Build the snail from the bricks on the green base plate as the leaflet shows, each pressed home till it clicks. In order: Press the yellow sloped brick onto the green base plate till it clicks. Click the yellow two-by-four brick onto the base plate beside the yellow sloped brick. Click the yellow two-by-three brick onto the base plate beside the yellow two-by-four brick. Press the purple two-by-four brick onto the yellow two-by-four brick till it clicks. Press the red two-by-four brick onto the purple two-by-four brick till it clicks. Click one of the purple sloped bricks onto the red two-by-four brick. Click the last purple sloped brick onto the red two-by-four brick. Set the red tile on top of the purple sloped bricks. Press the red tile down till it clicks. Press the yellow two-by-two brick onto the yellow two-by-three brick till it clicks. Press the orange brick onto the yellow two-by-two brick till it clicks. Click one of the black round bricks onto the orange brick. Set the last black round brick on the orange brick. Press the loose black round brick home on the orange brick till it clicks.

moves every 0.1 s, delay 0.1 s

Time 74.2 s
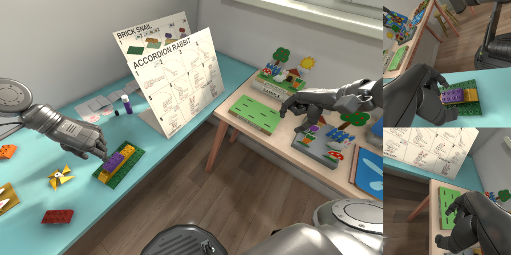C552 R581589325500600500461500592028t515517624i515576625m506544574r490540566l479539560e620508239 L437612302499600501400499509028t515483624i515423626m506456574r490460565l478461558e380548242

L486491492500480500500
L486491492500480499500l500500501e491493473
L486491492500480499500
L486491492500480500500
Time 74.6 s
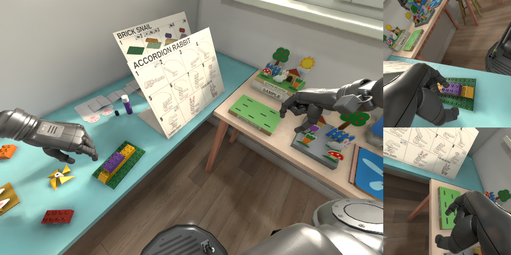C551 R581589325500600500461500592028t515517624i515576625m506544574r490540566l479539560e621508239 L432609299500600500401500484028t515483624i515423626m506456574r490460566l479461559e375546231

L486492492500480500500
L486491492500480500500
L485491492500480500500
L485491492500480500500e496495474
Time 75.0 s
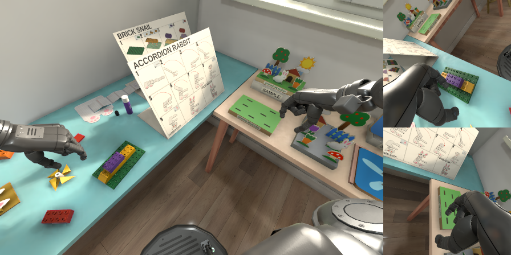C551 R581589325500600500461500592028t515517624i515576625m506544574r490540566l479539560e621508239 L426605296500600500411500454028t515483624i515423626m506456574r490460566l479461560e372544219

L486492492500480500500e499495475
L486491493500480500500
L486491493500480500500
L486491493500480500500
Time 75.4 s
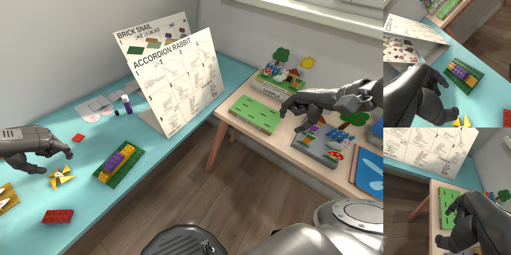C551 R581589325500600500461500592028t515517624i515576625m506544574r490540566l479539560e621508239 L420601293500600500427500431028t515483624i515423626m506456574r490460566l479461560e371543209

L486491492500480500500
L486491492500480500500
L486491492500480500500
L486491493499480500500
